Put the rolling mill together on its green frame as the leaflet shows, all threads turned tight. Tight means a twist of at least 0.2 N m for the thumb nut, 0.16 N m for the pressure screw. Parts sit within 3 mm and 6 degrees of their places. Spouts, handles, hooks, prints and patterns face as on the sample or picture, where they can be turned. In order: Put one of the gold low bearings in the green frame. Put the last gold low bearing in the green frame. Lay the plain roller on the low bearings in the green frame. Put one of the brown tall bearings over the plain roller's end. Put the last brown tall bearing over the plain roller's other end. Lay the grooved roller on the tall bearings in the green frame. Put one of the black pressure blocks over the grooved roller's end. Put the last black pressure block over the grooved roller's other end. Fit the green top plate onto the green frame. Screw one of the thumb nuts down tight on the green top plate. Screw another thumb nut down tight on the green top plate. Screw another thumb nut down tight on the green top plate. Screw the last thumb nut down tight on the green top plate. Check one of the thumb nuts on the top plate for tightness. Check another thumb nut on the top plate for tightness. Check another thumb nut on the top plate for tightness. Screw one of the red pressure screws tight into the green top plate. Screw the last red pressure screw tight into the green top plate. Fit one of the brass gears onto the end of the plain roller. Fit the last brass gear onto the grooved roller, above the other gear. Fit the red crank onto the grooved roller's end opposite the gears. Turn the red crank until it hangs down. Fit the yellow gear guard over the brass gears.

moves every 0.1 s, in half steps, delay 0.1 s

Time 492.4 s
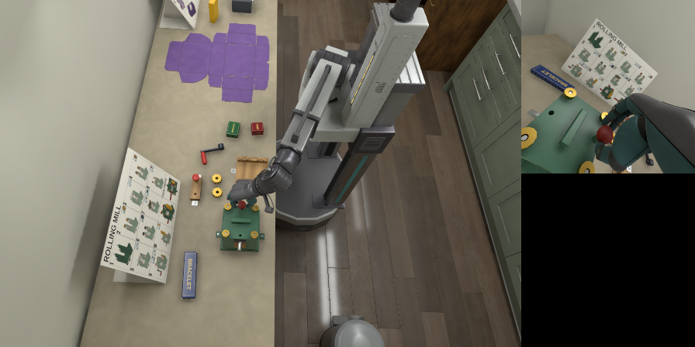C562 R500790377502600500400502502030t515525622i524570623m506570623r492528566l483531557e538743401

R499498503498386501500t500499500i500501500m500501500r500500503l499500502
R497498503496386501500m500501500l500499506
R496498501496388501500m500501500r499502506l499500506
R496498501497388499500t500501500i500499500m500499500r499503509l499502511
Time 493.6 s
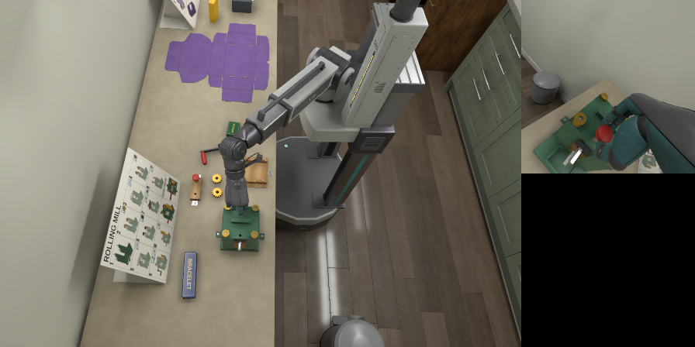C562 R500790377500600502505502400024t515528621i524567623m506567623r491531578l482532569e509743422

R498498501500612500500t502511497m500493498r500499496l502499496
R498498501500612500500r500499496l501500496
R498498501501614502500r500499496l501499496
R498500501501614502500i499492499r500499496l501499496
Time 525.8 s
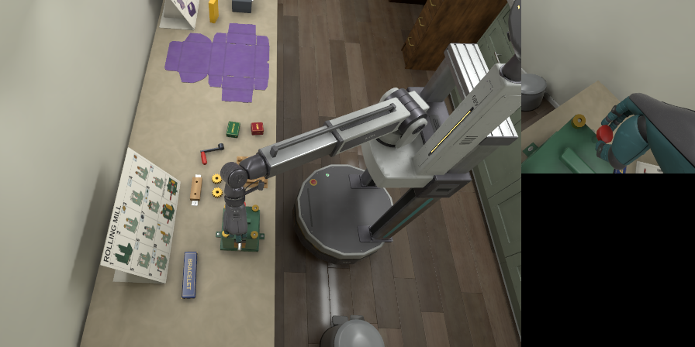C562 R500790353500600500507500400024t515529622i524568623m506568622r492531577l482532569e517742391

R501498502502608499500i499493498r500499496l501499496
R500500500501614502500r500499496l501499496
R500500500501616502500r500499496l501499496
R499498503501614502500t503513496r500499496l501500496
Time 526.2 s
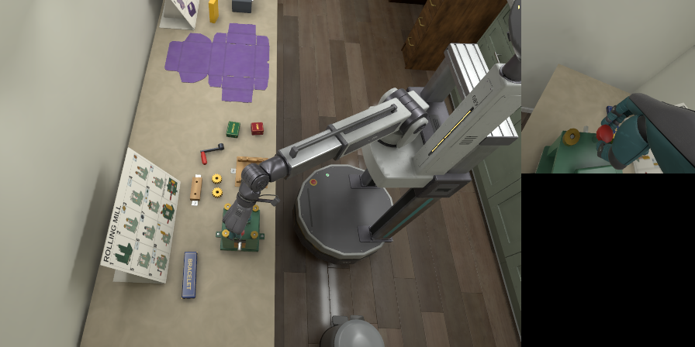C562 R500790353502600501440502420023t514529622i524567623m507567622r492530572l483530563e534743390

R498500501501614502500m499493498r500499496
R498500501501614502500r500499496l500500498
R498500501500616500500r500499496l500500498
R496500501502616499500
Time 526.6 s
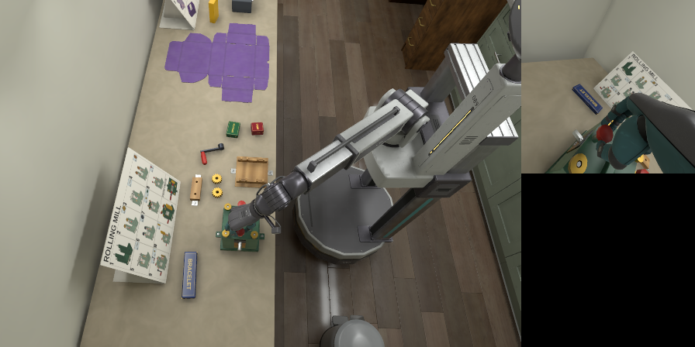C562 R500790353501600499400501491023t515529622i524567623m506567622r492529568l484530559e546743375

R496500501502616499500m500495498r500500497l500501499
R497500503502614499500t502510497i499495499m500496498
R497500503504614499500t501504499i500498500m500499500r499500500
R497498503504600499500t500501500i500501500m500501500r500500501l500499501
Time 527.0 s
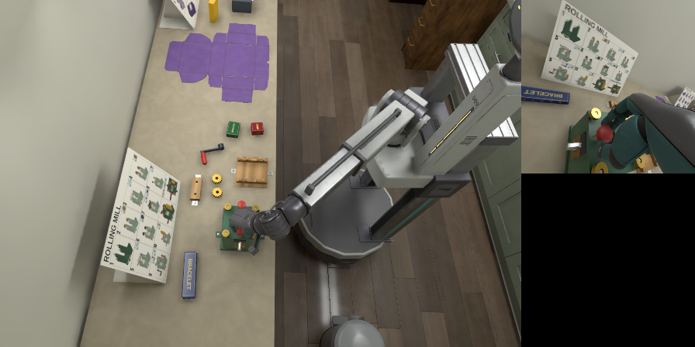C562 R500790353500600498426502567023t515528622i524567622m506566622r492528565l483531557e541742355

R496498501504524499500t500501500
R497500503502440499500t501500500i500502500m500502500
R499500504500396500500i500502500
R501498502500386500500t500498499i500503500m500503500
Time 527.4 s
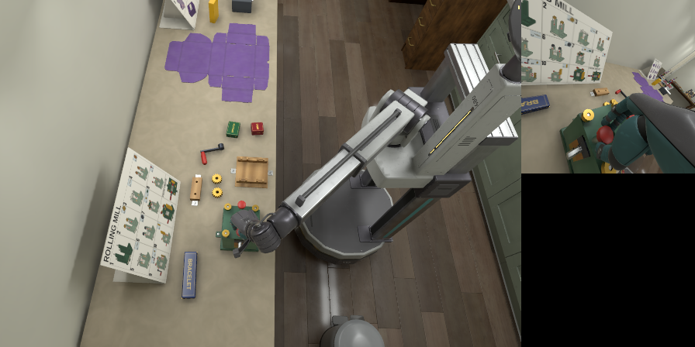C562 R500790353500600499441501581027t515526622i524568623m506568622r492528566l483530558e537742350

R499498503500384500500i500502500
R499498503498384501500i500499500
R499498503498384501500t500498500i499500500m500501500r500500503l500501504
R499498503499386503500i500501500m500501500l500501505
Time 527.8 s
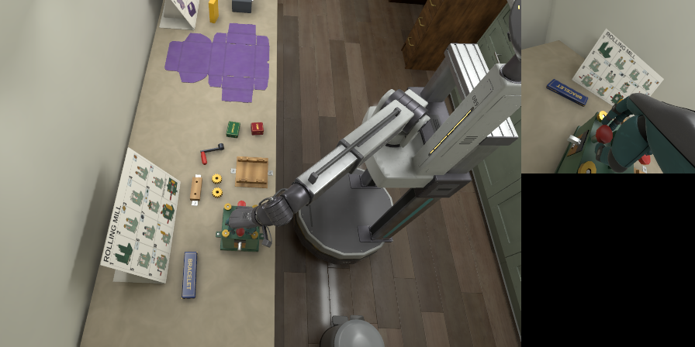C562 R500790353502600500401502510031t515524621i524570623m506570622r492528566l483530558e546742370

R497500503496386501500r499502506l500502509
R497500503496386501500t500501500m501500500r499503509l500502510
R495498504498386501500t500505500i500497500m501496500
R496498501498386501500i500497500
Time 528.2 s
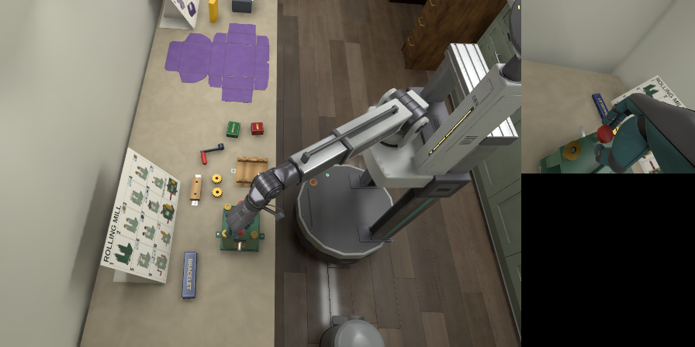C562 R500790353501600501425501433033t515523622i524571623m506571622r492530574l482531566e539743387

R496498501497384499500
R496498501497400499500t500503500i500497500m500501500
R497500503497478499500t500498500
R499500503499560496500t500499500i499502500m499500500
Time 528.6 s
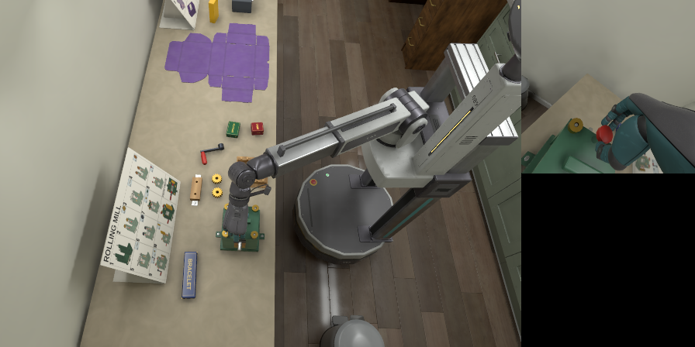C562 R500790353499600501495501400026t515527622i524568623m507569623r492531578l482532570e520742391

R501500502499604498500t501506499i499500500m499497500r500500498l500500499
R499498503500614500500t501511497i499496499m500494498r500499496l501499497
R501500502500614500500t501513496i499494499m500493498l501499496
R500500500500614500500r500499496l502499496
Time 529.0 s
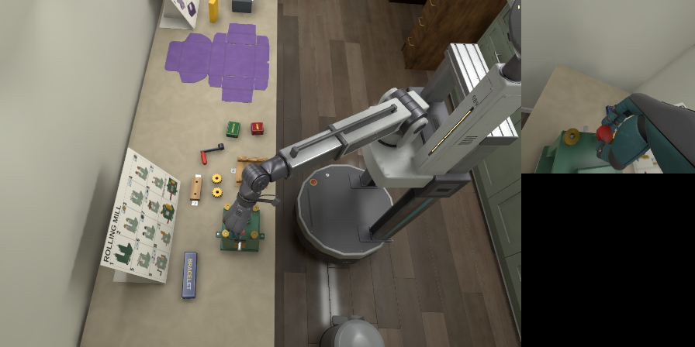C562 R500790353501600501439502420025t515529622i524569623m506568622r492531577l482532569e534743390

R498500501501614502500i499493499r500499496l502500496
R498500501501614502500t503511497r500499496l501500496
R498500501502614499500i499494499r500499496l501499496
R496500501502616499500r500499496l500499496
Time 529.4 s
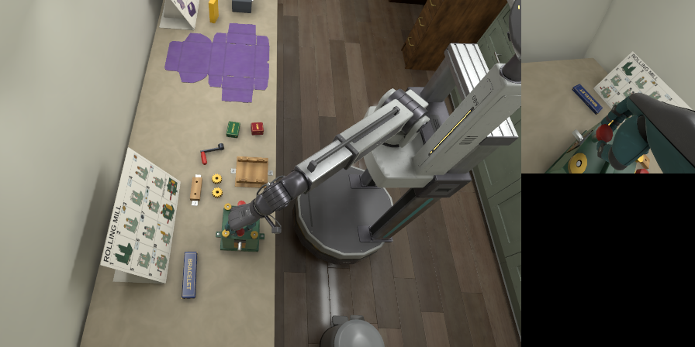C562 R500790353501600499400501491023t514529621i524568623m506567622r492530572l484531563e546743375

R496500501502616499500r500499496
R496500501502616499500t502509497i499496499m500496499
R496500501504616499500t501503499i500499500m500499500r500500501l500500501
R496500501504600499500t500501500i500501500m500501500r500501502l500500502
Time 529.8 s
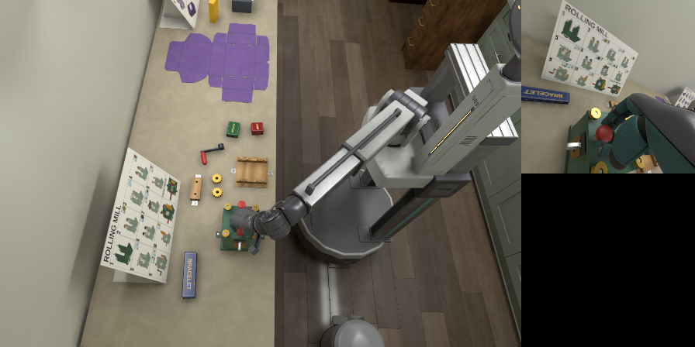C562 R500790353500600498426502568023t515528621i524567623m506566622r492529568l483530559e541742355

R496500501502522499500t500501500
R497500503501438497500t501500500i500502500m500502500
R499498504501396497500i500502500
R499498503500388500500t500499499i500503500m500503500
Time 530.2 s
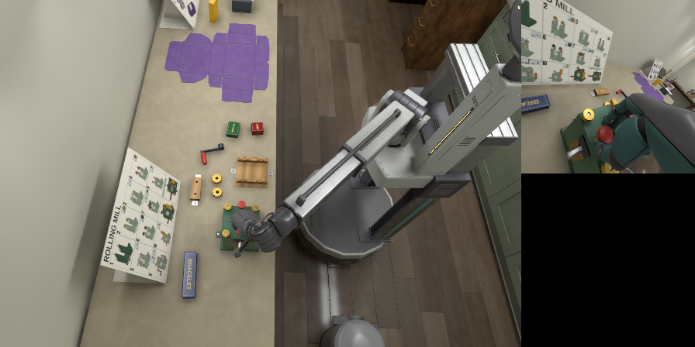C562 R500790353500600499440501580027t514526622i524569623m506568622r492530571l483530561e538742351

R498500501499384503500t500499499i500501500m500502500
R499500503499384503500
R499498503498386501500t500498500m500501500r500500503l500500503
R497498503498386501500i500501500r500501503l500500504
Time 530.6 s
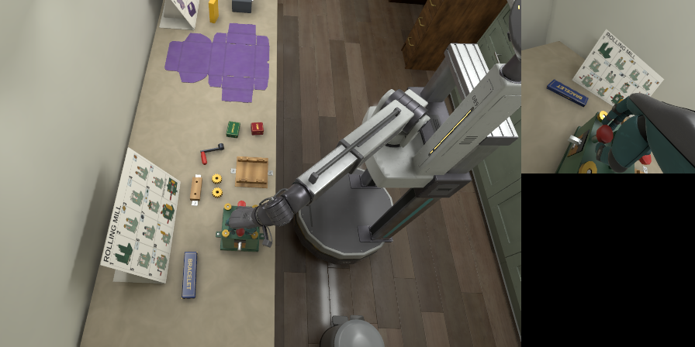C562 R500790353501600500401501510030t515525621i524571623m506570622r492530571l483530561e547743370

R497498503498386501500m500501500r500501503l499502507
R497498503498386501500r499501503
R494498502498384501500m500501500r499501503l500501503
R494500502497384499500m500499500r499501503l500501504
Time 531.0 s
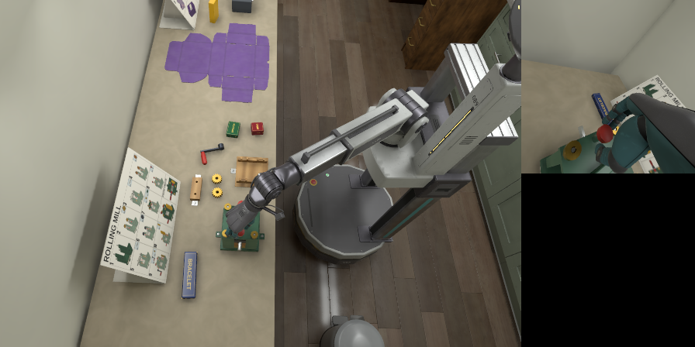C562 R500790353501600502425502434033t515524621i524572623m506571622r492531575l482531567e539743387

R496500501497384499500t500504500i500496500m500496500
R496498501497392499500t500504500r500500501
R496498501497430499500t500503500m500496500
Rt500503501i500496500m500501500
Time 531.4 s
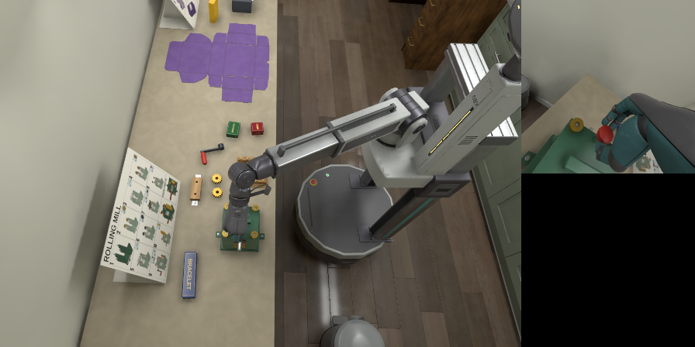C562 R500790353499600502497502400027t515526621i524569623m506569622r491532578l482532570e520742391

Rt500498500
R499498503t500501500i499500500m500499500
R499498503499506498500t501507498i499498499m500496499r500499497l501500499
R499500503499546498500t501509498i499496499m500494499r500499496l502499496
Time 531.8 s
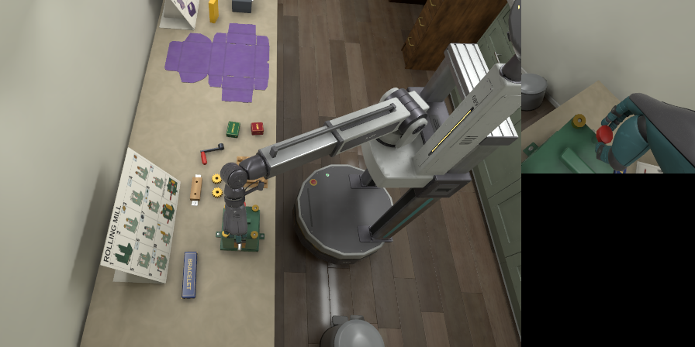C562 R500790353500600501508501400027t515526622i524568623m506569623r491532579l482532570e516742391

R499500503500588500500t501506498i500496499m500496499r500499496
R501498502500610500500t501507498r500499496l502499496
R501500502500614500500t502508498i499495499m500496499r500499496l501499496
R501500502501614502500t502509497m500495498r500499496l501499496
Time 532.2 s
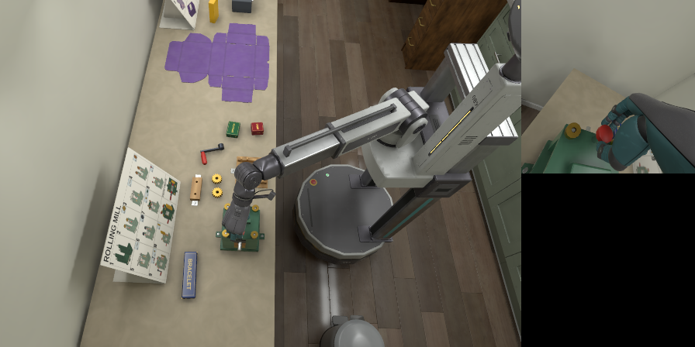C562 R500790353501600501457502410024t514528621i524568623m506567622r491531575l483531566e529743391

R501500502501614502500t503511497i499494499m500494498r500499496l501500496
R500500500501614502500r500499496
R498500501501616502500r500499496l501500498
R498500501501616502500t502510497r500499496l500500498
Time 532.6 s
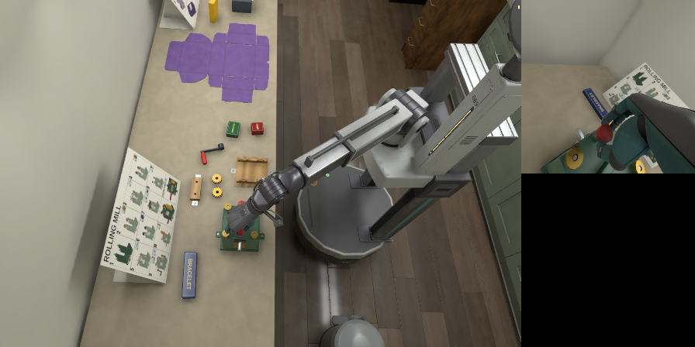C562 R500790353502600500405502470023t514529621i524567623m506567622r492529571l484530561e544743380

R498500501502616499500r500499496
R498500501502616499500
R496500501502616499500t502508498i499495499m500496499l500501499
R496500501502614499500t501503500i500499500m500499500r500501500l501500500
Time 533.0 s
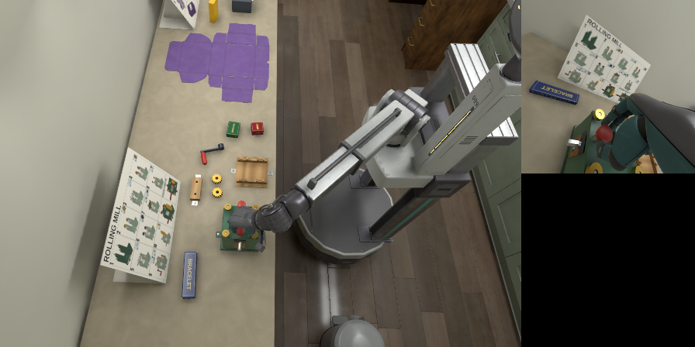C562 R500790353501600498414501551023t514528621i524567623m506566622r492528567l483530558e544742360

R496500501504600499500t500501500i500501500m500501500r500500501l500500501
R496500501504522499500t501500500
R497500503501440497500t501500499i500502500m500501500
R501498504499396498500i500502500m500501500
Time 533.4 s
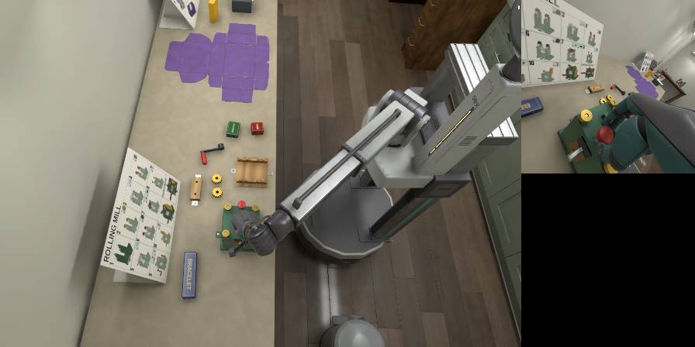C562 R500790352499600499455500589026t514526622i524568623m506567623r492528568l483530558e534742347

R501498502500386500500t500499499i500503500m500503500
R499498503499384503500i500501500m500502500
R499498503499384503500
R499498503498386501500t500499501i500501500m500501500r500501503l500500504
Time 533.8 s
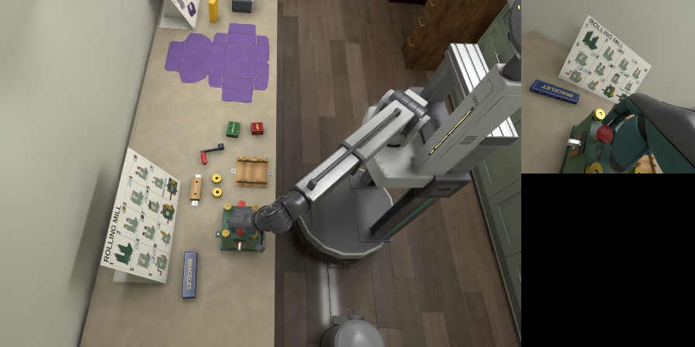C562 R500790353501600500405501531030t515525621i524570623m506570623r492528568l483530558e545743364

R499498503498386501500t500499501m500502500l500501508
R497498503496386501500t500499501r500501503
R497498503496384501500t500501500m500499500r499502507l499502509
R495498504498386501500t500505500i500497500m500496500
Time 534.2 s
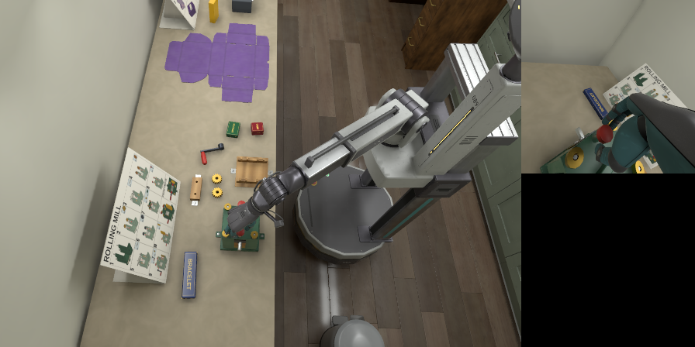C562 R500790353501600501413502450033t515524622i524571623m506571623r492529572l483530564e542743383

R496500501498386501500
R496500501497384499500t500504500i500497500m500496500
R496498501497400499500t500499500i500497500m500501500
R497498503497476499500i500497500m500501500
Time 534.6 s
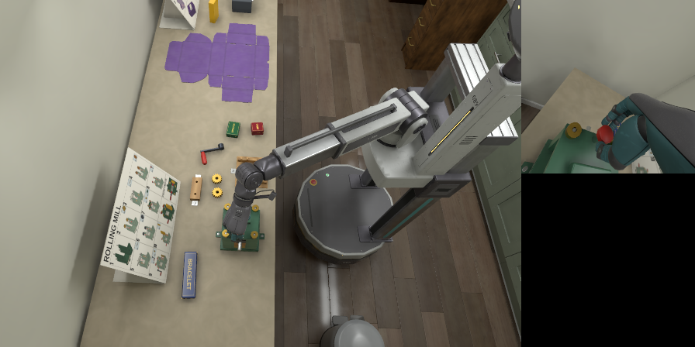C562 R500790353500600502478502402026t515527622i524569623m506568623r491531578l482532570e525742392

R499500503499560496500t501503499i500501500m500498499
R501500504499604498500t501509498i499498499m500495499r500500497l501500499
R501498502500614500500t501513497i499495499m500493498r501499496l502499496
R500498500500614500500t501513497i499493499m500493498r501499496
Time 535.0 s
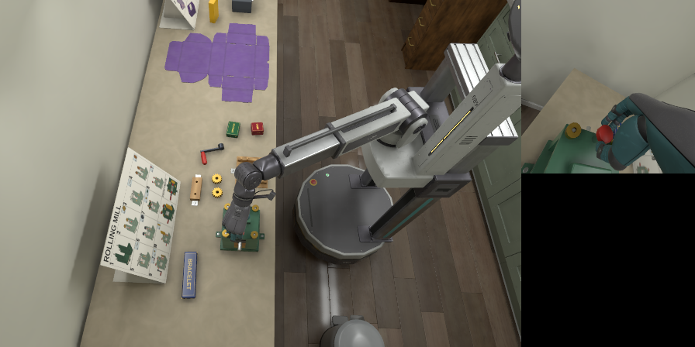C562 R500790353501600501457502410025t515528621i524569623m506568623r491531578l482532570e529743391

R498500501500614500500r500499496l502500496
R498500501501614502500m499492498r500499496l502500496
R498500501501614502500t503512496r500499496l501499496
R496500501503616501500r500499496l501499496
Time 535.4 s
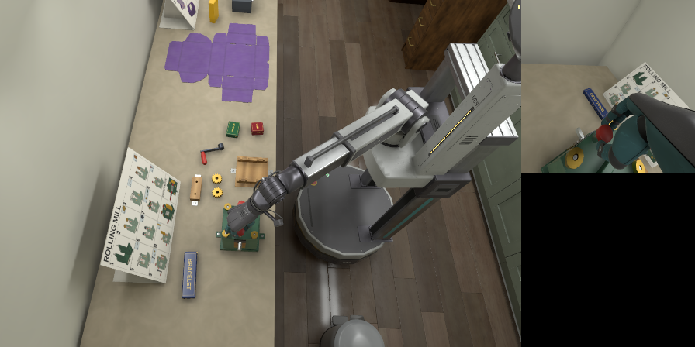C562 R500790353502600500405502470023t514529622i524568623m506567623r492530574l484531564e545743380

R496500501502616499500m500494498r500499496l500499496
R496500501502614499500r500499496
R496502501502616499500t501510497i499496499m500496498l500500499
R496502501504616499500t500503499i500499500m500499500r500500501l500500501
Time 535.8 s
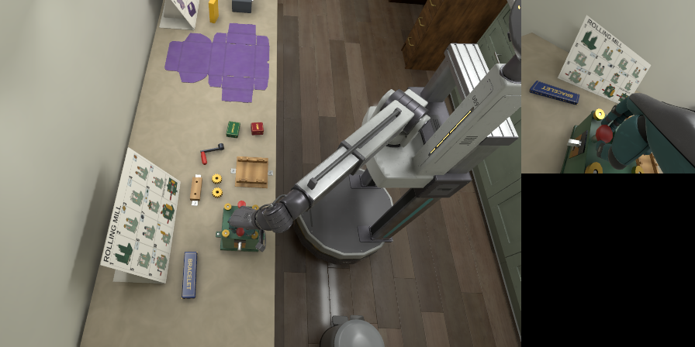C562 R500790353501600498414502551023t515529622i524567623m506566623r492529569l484530559e544742360

R496500501504600499500t500501500i500501500m500501500r500501502l500500502
R496500501502522499500t501500500
R497500503501440497500t501500500i500502500m500501500
R499498504501396497500t501500500m500501500
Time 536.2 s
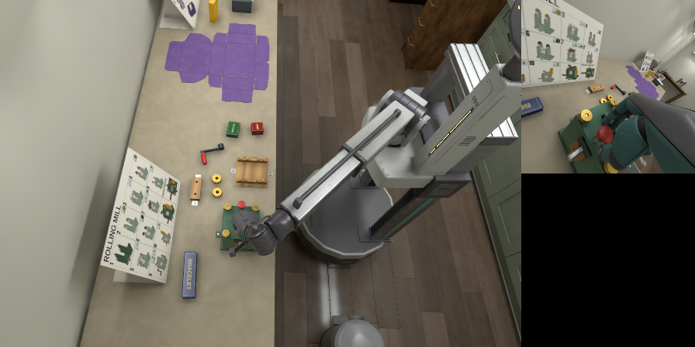C562 R500790352499600499455501589026t514526622i524568623m506567623r492529570l483530561e534742347

R499498503500386500500t500498499i500504500m500503500
R499498503499384503500t500498499i500502500m500503500
R499500503499386503500
R498500501498386501500m500502500r500501503l500501504
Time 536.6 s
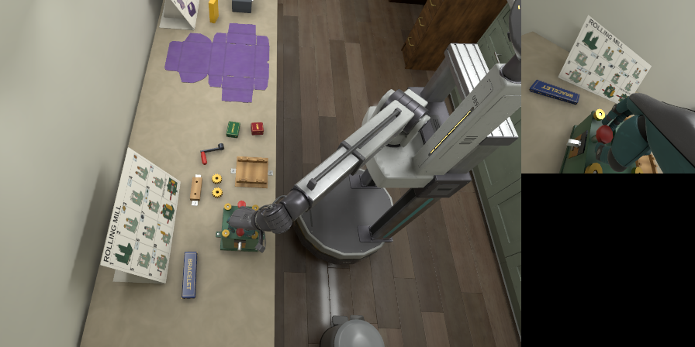C562 R500790353501600500405501531031t515525622i524571623m506570623r492529571l483530561e546743365

R496498501498386501500l500501505
R497498503498384501500t500499501r499501503
R497498503498384501500i500501500r499501503l499502505
R497498503498386501500r499501503
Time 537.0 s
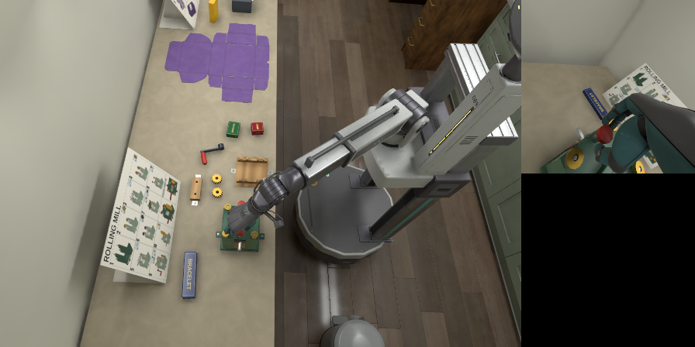C562 R500790353501600501413502450033t515523621i524571623m506572623r492530574l483530565e542743383

R496498501497386499500t500502500i500499500m500499500r500501503l499502505
R496500501497384499500t500506500i500496500m500495500
R494500502497392499500i500496500
R497498503497430499500t500505500i500496500m500495500
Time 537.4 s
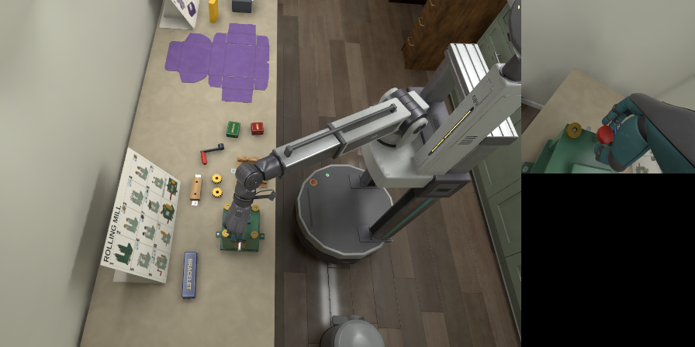C562 R500790353500600502478502403030t515525622i524570623m506570623r491532578l482532570e525743391

R497498503497472497500t500500499i500496500m501500500
R499498503t500504499i500499500m500499500
Rt501509497i499497499m500496498r500499497l501499498
Rt501510497i499496499m500494498r500499496l502499496
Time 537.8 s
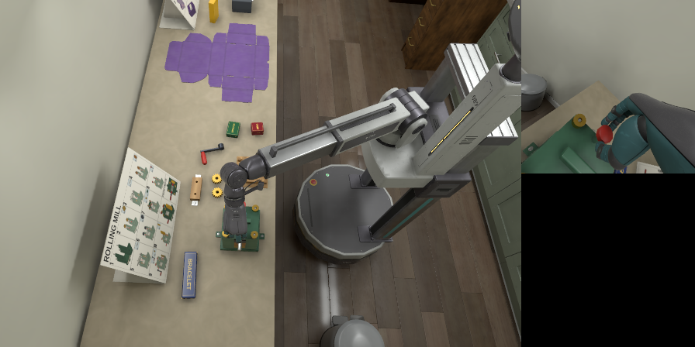C562 R500790353500600500509500400026t515527622i524568623m506568623r491532578l482533570e516743391

Rr500499496
Rt501514496i499493499m500492498r500499496l502499496
Rt502520493i499490498m499489496r500499496l501499496
R501498502500522500500t502521493r500499496l501499496
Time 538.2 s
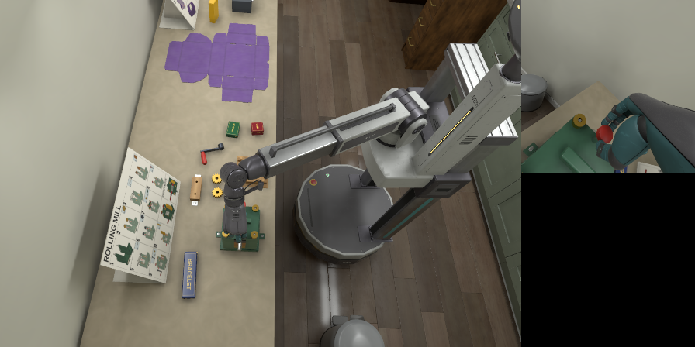C562 R500790353501600500508500400024t515529622i524567623m506567623r492531575l483531566e516743391

R501498502502562499500t502522492i499489497m500488495r500499496l501499496
R503498501502592499500m500489496r500499496l501500496
R502498499500602500500t505525490i498488497m500487495r500499496
R500498500499582503500t508528489i497488497m499484494r500499496
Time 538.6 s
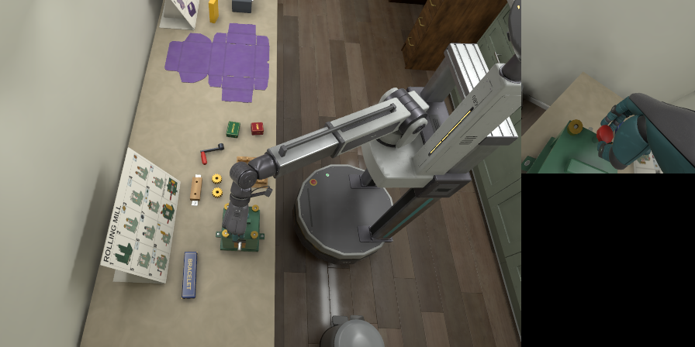C562 R500790353501600501471502404022t511529621i525566622m506567623r492529570l484530560e526743392

R498498501499542503500t511530487i497487497m499482493r500500496l500501498
Rr500500496
Rt513530486i497486496
R500498500500502500500t514530486r500500497
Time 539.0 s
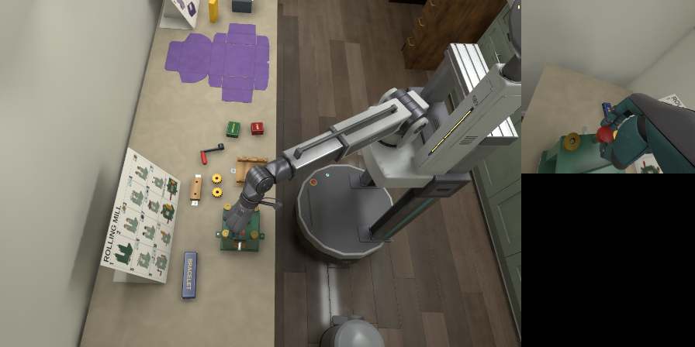C562 R500790353501600500438501421021t509530621i525565623m506566623r492529566l483531557e535743390

hold
hold
R500500500500516500500t515531486i497486496
R500500500500532500500
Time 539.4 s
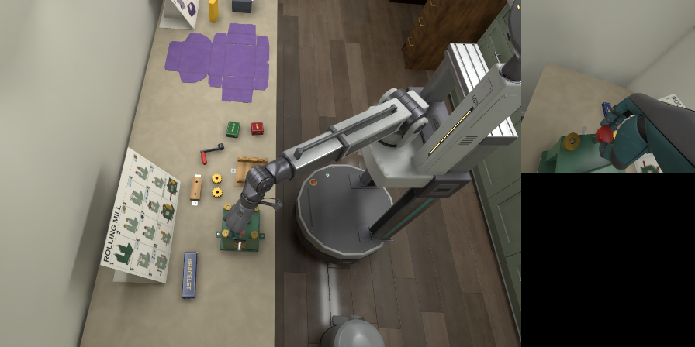C562 R500790353501600500437501422021t509530621i524565623m506566623r492529565l483531556e535743390

R500498500500540500500t516531485
R498498501500538500500
R500500500500524500500
Rt518531485i497485496
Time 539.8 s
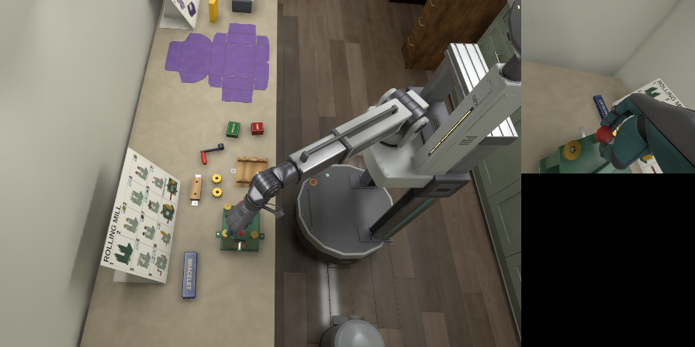C562 R500790353501600500420500440021t509530621i525565623m506566623r492529565l483531556e540743386

hold
hold
R501500497500518500500
R501500497500534500500t517531485i496483495m499486494
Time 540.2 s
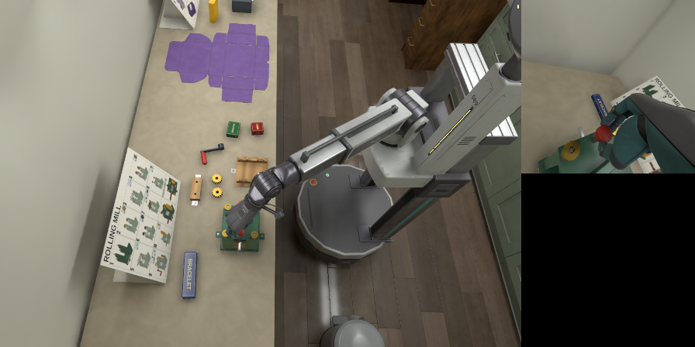C562 R500790353500600500418500442020t511530622i525566623m506564622r492529565l483531556e541743386

R501500496500540500500
R503500495499536498500
R504500492499524498500t518531485i498482495m500491496
Ri498481494m501493496
